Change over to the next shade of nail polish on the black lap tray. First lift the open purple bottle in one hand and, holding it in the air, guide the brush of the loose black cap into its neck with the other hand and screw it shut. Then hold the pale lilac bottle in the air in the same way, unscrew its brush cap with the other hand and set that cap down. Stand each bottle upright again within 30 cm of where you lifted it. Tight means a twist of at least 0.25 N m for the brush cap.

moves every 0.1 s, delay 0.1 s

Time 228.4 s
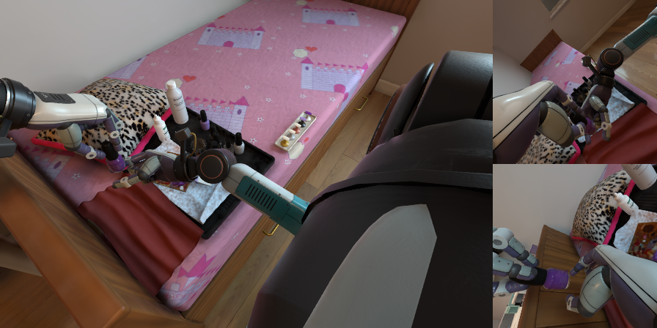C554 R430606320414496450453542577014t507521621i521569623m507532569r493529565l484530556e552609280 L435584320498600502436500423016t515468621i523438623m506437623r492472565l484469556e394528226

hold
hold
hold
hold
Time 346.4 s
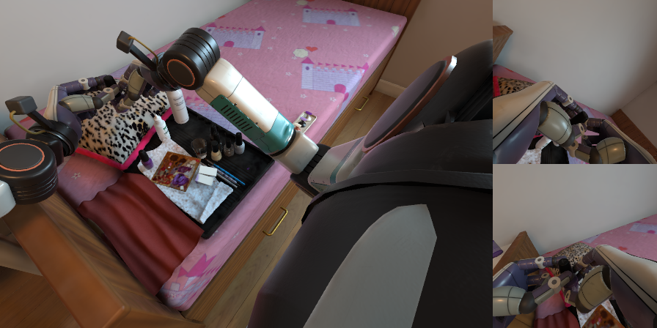C554 R434581352428565475471504595023t515529621i524568623m506565623r492528565l483531557e538598315 L431572351561514578579499439016t516470622i525440622m507438622r492471564l483469556e396543226

Lt500499499r501500500l501500500
Lt500501499i500496500m501497500
Lt500506499i500492500m500493500r500500503l500500502
Lt500507500i499491500m499492501l500500508
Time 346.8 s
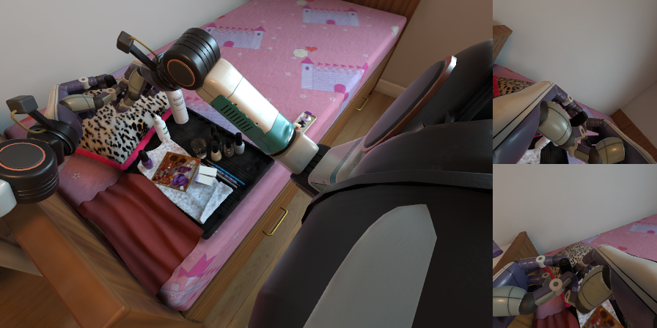C554 R434581352428565475471504595023t515529621i523567623m506565622r492528564l483531557e538598315 L431572351561514578579499439020t515472622i525437623m508436622r493471564l483469556e396543226

Lt500504500i499494500m498495500r499499509l499500511
Lt500500501i499498500m499499500l499500506
Lt500498500i500501500m499501500r499499504l500499507
Li500501500r499499503l500499506
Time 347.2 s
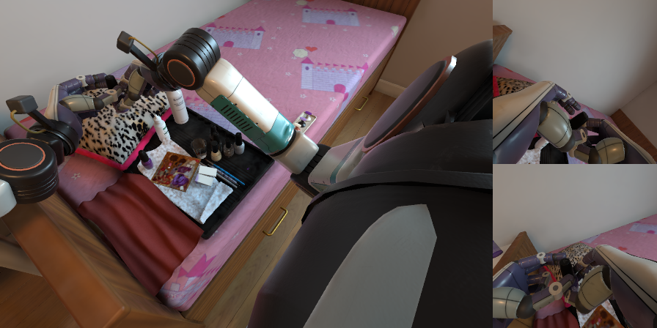C554 R434581352428565475471504595023t515528621i523567623m506565622r492528564l483531557e538598315 L431572351561514578579499439033t515477622i524429623m507429622r492470572l482469564e396543226

Lr500499503l500500504
Lr500499503l500499503
Lr500499502l500499502
hold
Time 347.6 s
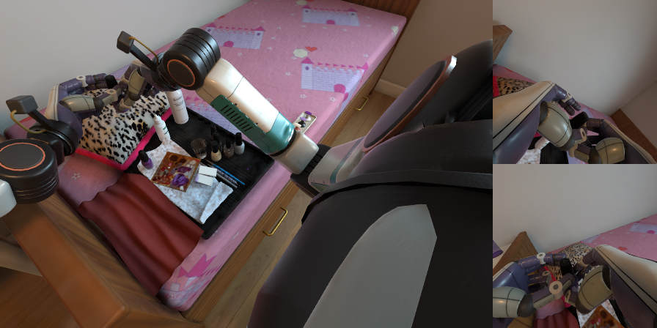C554 R434581352428565475471504595023t515528621i523567623m506565622r492528564l483531557e538598315 L431572351561514578579499439030t515475622i524430623m506430623r492469577l482469569e396543226

hold
hold
hold
hold
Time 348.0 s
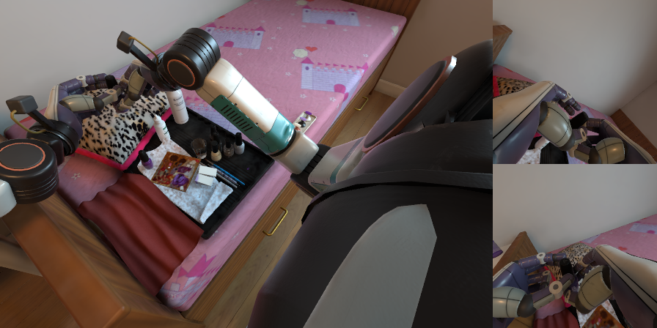C554 R434581352428565475471504595023t515528621i523567623m506565622r492528564l483531557e538598315 L431572351561514578579499439030t515475622i524430623m506430623r491468578l482468570e396543226

L493494490t500499500i500501500m500501500
L487488482500502502500t500494499i499502500m500503499r500501499l501500500
L488489483502507506500t500499500i500501500m500501500r500501500l501500501
R500501498 L494495488504512509500t500493498i500503499m500503499r500501499l501500500
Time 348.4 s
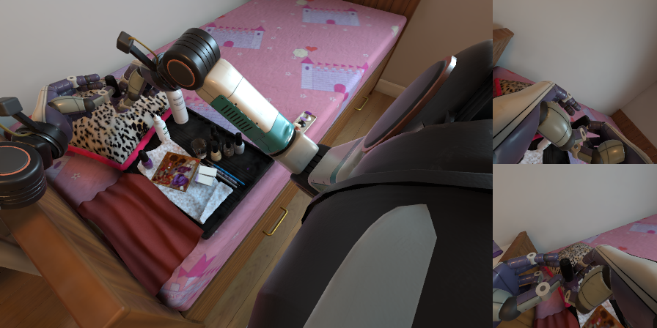C554 R434581352428565475470504595023t515528621i523567623m506565622r492528564l483531557e538598315 L428570347561515578578500438028t515474622i524431623m506431623r491468578l482468570e394541221

R499508491501499500500 L499500492505514511500t500502501i500499500m500499501r499500500l500500501
R497515481502497500500 L500501494505513511500r500500499
R497520475503497500500 L499502495504512510500
R497522473503497500500 L497503496503511510500
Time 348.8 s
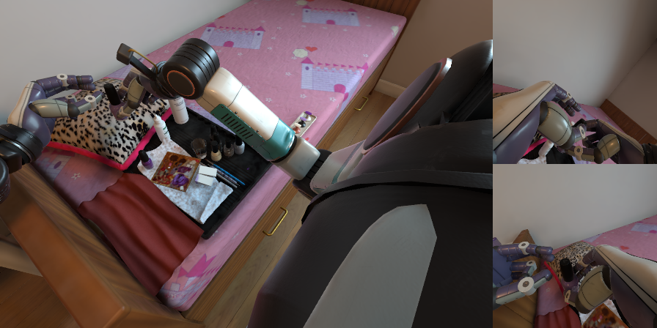C554 R433585347429565474468503595023t515528621i523567623m506565622r492528564l483531557e539600312 L427569343573520566564516425026t515472622i523431623m506432623r491469578l482468570e395555214

R496524469503496499500 L497504495503511510500
R495527466503495499500 L500501495505513511500
R495528466503496500500t502525490i499486496m499489496 L501501495505513511500
R496525469503496500500 L501501495505513511500
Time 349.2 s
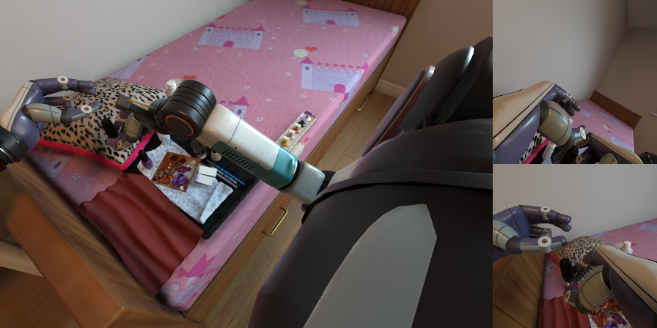C554 R431596334431567473463499593023t515528621i523567623m506565622r492528564l483531557e543605302 L426571340579530553545529416028t515474622i523431623m506431623r491469578l482468570e405574214

R497520475502497499500e508504486 L500501495505514511500
R498516481501498499500e506503490 L501501496504514511500
R499509488501498500500 L501501496504513511500
R500503494 L501501495504513512500
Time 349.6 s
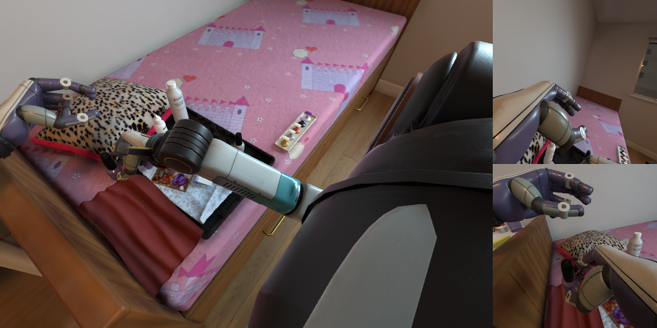C554 R429606323433569473459496591022t513529621i525567623m506565623r492528564l483531557e546607294 L427572337583540539521541411028t515474622i523431623m506431623r491469578l482468570e408575219

R500500499 L501501495504514512500
L501501496504514511500e497484515
Rt505524491 L501501496504513511500
L501501495504513512500
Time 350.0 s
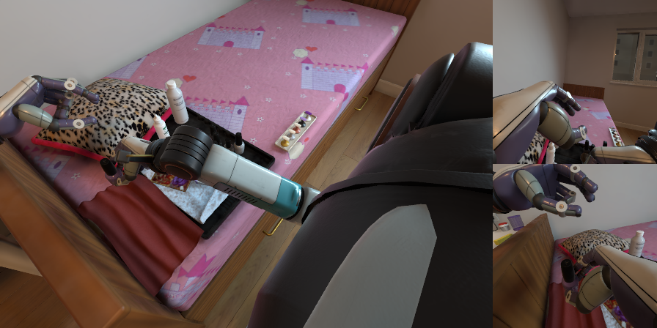C554 R429607321433569472458495591022t513529621i525567623m506565623r492528564l483531557e546607293 L427573335581553524495548413028t515474622i523431623m506431623r491469578l482468570e407570226

L501502495504514512500
L501502496504514511500
L501501495504513511500
L502501495504513512500
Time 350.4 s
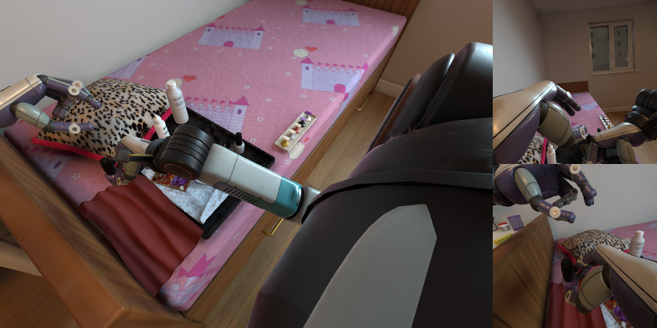C554 R429607321433569472458495591022t514529621i525567623m506565623r492528564l483531557e546607293 L427575332575565512469551420028t515474622i523431623m506431623r491469578l482468570e408563233

L502501495504513512500
L502501495504514511500
Rt505525490i497485497 L502502495504514511500
L502502495504513512500
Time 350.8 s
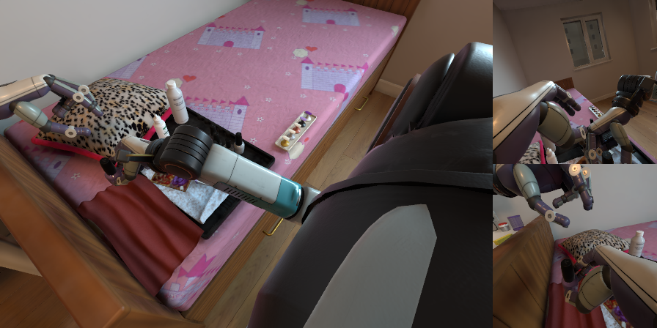C554 R429607321433569472458495591022t514529621i525567623m506565623r492528564l483531557e546607293 L427576330564577503444548432028t515474622i523431623m506431623r491469578l482468570e409557239

L502501495504513512500
L502501494504513511500
L503502494504513511500
L503501494504514512500
